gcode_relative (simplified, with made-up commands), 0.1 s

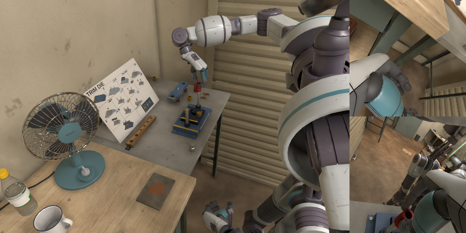R 447 -471 1058, -4 3 -100, -84 53 4, 19, tips 22 38 153, 33 77 155, 9 77 155. L 221 25 778, -20 -90 -39, -87 -2 49, 40, tips 21 -27 153, 30 -88 155, 6 -88 154. Base. Camera 211 596 1695, 26 -74 -62, -95 -31 -4

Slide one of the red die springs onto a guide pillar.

T1 G91 G1 X0.1 Y0.1 Z-1.8 A0.2 B0.1 C0.0 S4.3
